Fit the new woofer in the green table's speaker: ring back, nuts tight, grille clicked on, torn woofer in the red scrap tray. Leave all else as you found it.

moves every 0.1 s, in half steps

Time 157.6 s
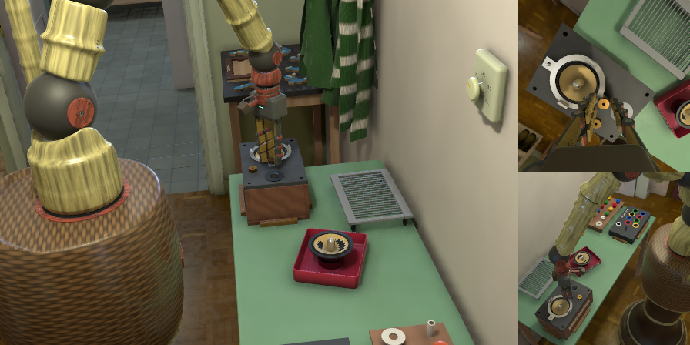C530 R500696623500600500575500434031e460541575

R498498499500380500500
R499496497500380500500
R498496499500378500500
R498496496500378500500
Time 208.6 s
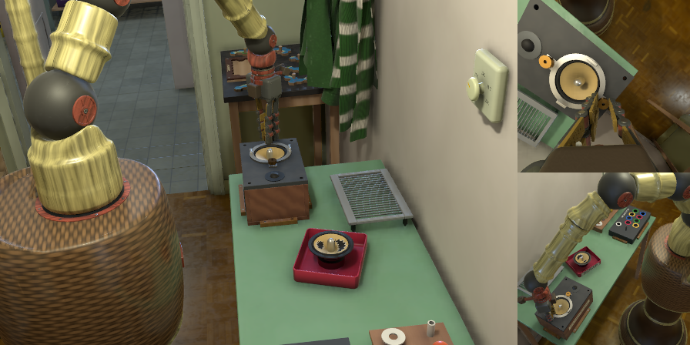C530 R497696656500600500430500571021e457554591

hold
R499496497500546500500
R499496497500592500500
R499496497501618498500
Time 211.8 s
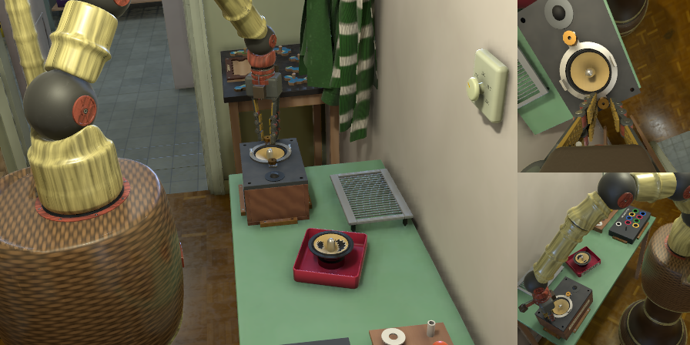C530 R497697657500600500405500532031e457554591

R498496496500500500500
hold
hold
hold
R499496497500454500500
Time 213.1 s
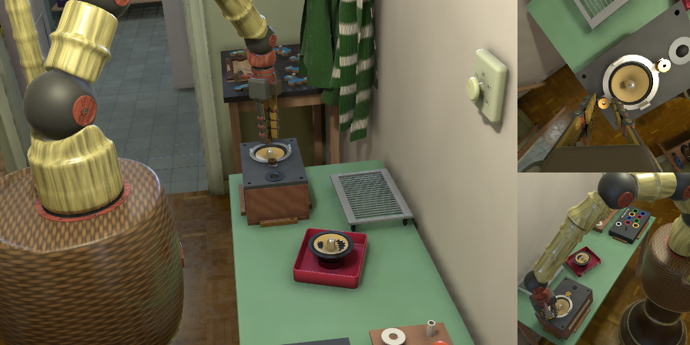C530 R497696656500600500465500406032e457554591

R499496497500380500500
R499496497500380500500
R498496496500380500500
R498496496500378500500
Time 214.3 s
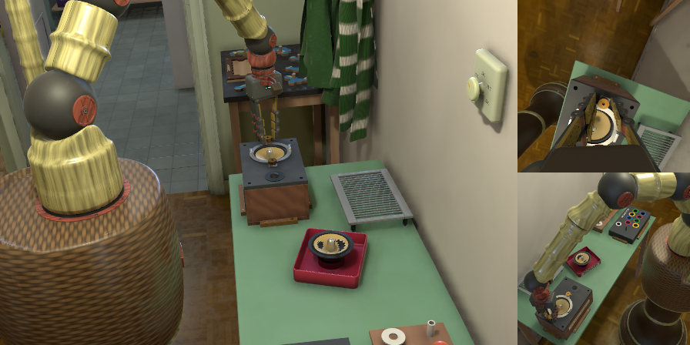C530 R497696656500600500584500554032e457554591

R498496496500380500500
R498496496500378500500
R498496496500378500500
R498496499500380500500
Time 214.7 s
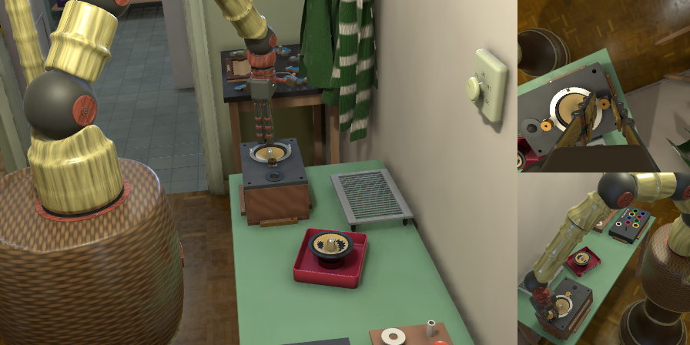C530 R497697656500600500516500599032e457554591

R498496499500380500468
R498496499500380500500
R498496496500386500500
R498496496502424501500
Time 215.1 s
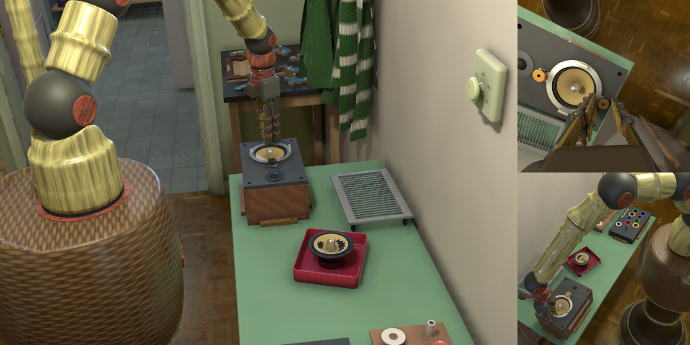C530 R497697657500600500439501580032e457554591

hold
hold
R499496497500500500500
hold
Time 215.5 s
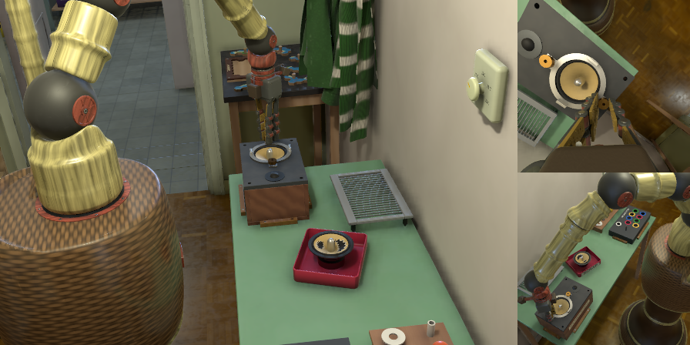C530 R497697656500600500429500570021e457554591

hold
hold
R498496499500546500500
R498496499500594500500
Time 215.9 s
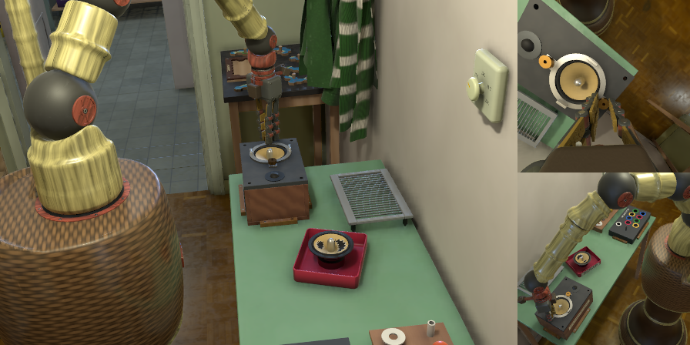C530 R497697656500600500435500576021e457554591

R499496497500620500500
R499496497498620499500
R499496497498620499500
R499496497498622499500
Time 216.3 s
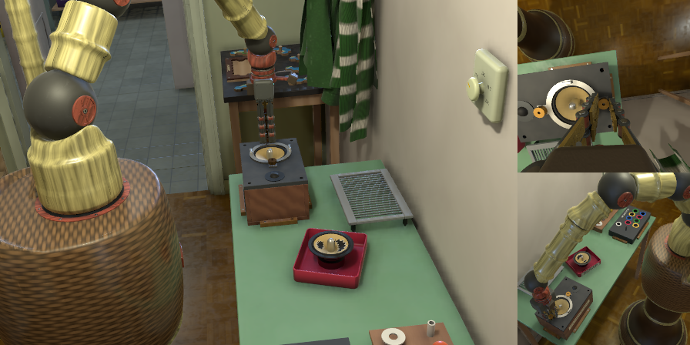C530 R497697656500600500512500599021e457554591

R499496497500622500500
R499496497500622500500
R499496497500622500500
R498496496500618500500
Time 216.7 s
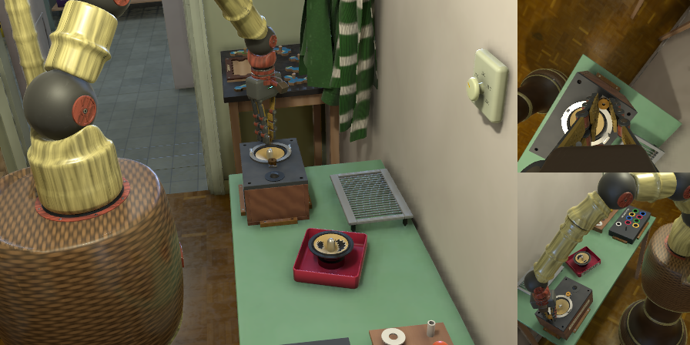C530 R497697657500600500581500558021e457554591

R498496496500496500500
hold
hold
hold
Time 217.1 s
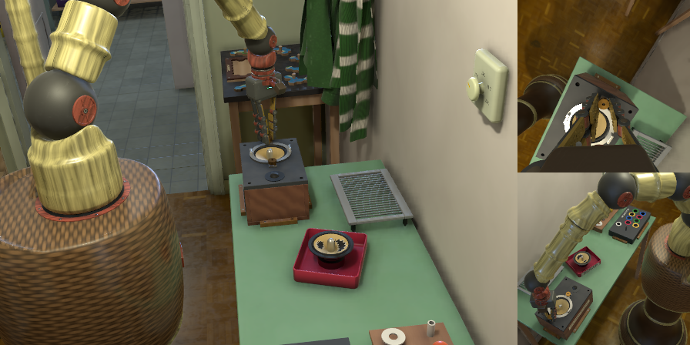C530 R497697657500600501581500559021e457554591

hold
R498496496500498500515
hold
hold
hold
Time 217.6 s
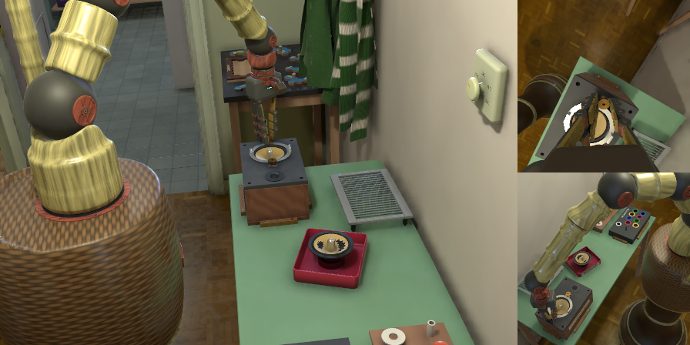C530 R497697656500600500580500559027e457554591

hold
hold
R498496499
R498488499
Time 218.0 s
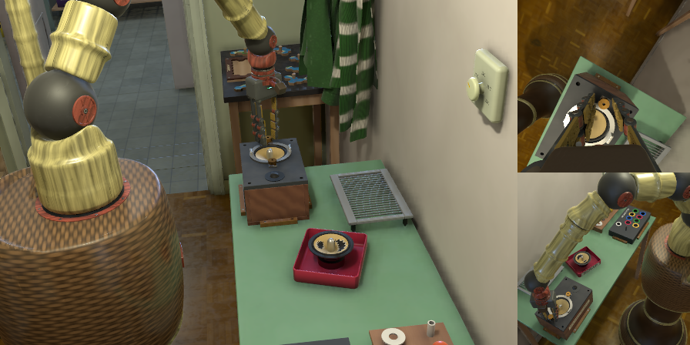C530 R497697656500600500580500560036e457554591

R499476497500504500500
R499464490500506500500
R500460478500506500500
R502468453500506500500
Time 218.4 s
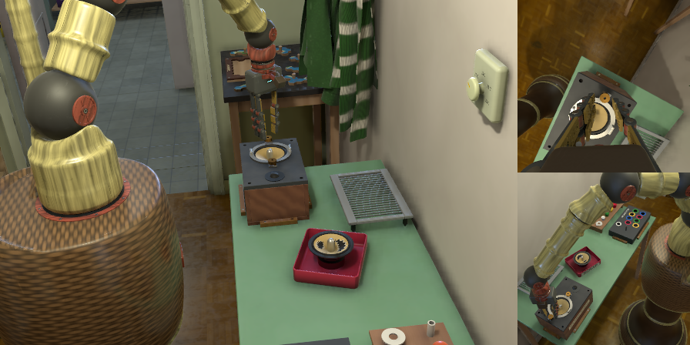C530 R497691654500600500582500557036e456550589

R503484427500506500500
R505494402500506500500
R507498389500506500500
R506496391498506499500
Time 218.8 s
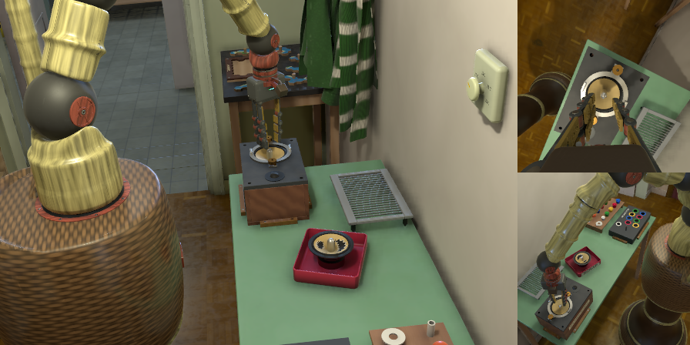C530 R499690635500600501585499553036e457542580

R504498404497508501500
R502506432497506501500
R501520460500506500500
R499530480498506499500
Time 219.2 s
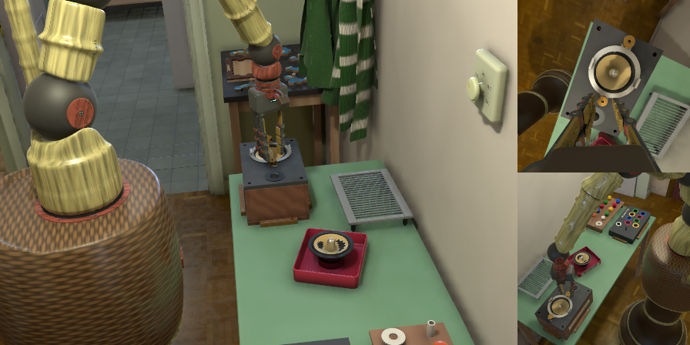C530 R500693623500600501587500549036e459539573

R498528492
R499516497
hold
hold
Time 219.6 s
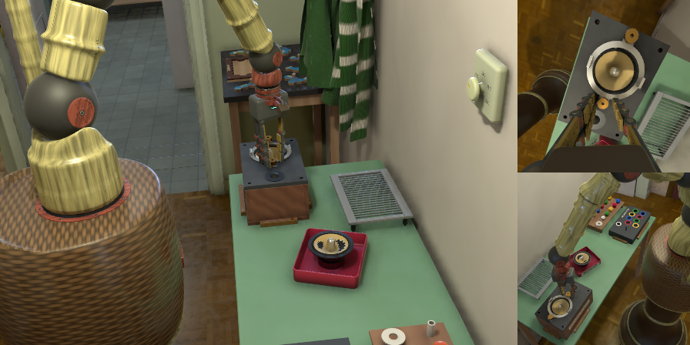C530 R500696623500600500588500548036e460542575

R498496496500500500464
hold
R498498499
hold
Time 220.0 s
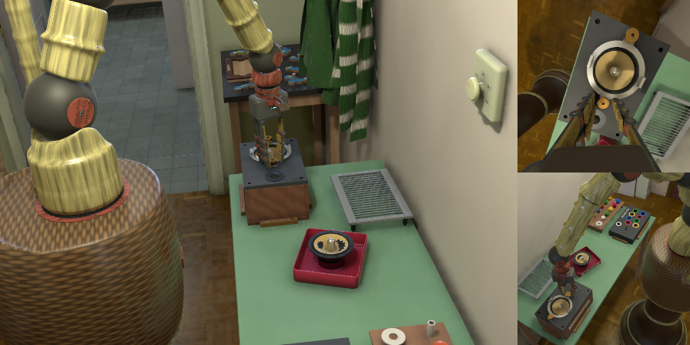C530 R500696623500600499588500548035e460542575

hold
hold
hold
hold
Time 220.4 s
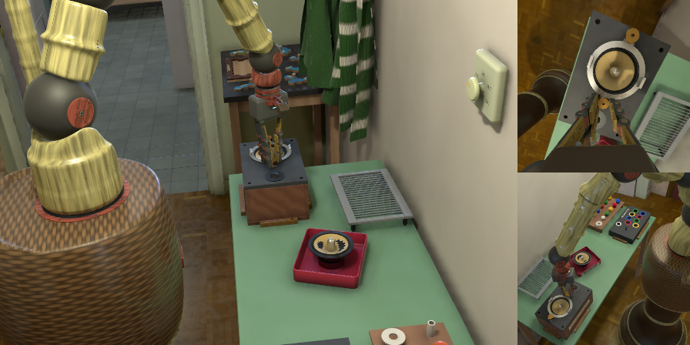C530 R500696623500600499588500548021e460542575

hold
hold
hold
hold
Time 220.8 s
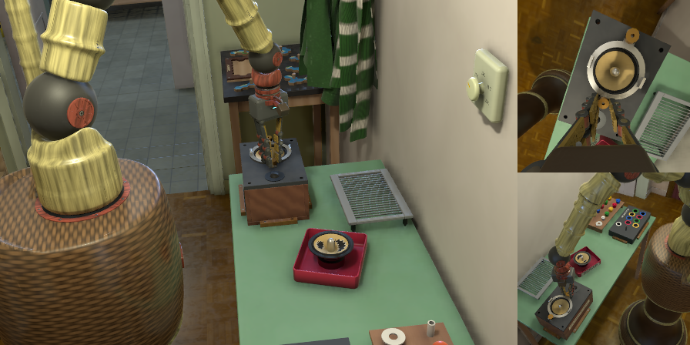C530 R500696623500600499588500548021e460542575

R499496497500546500500
R499496497500592500500
R499496497501618498500
R498496499501620498500
